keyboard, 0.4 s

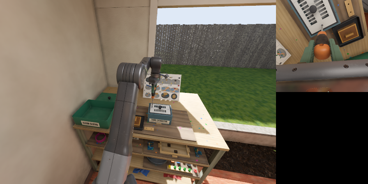R 127 431 735, 0 100 0, -52 0 -85, 31. Camera 1577, 0 52 86, 100 0 0

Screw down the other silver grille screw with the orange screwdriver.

> a3 r1 s1 e48 x10
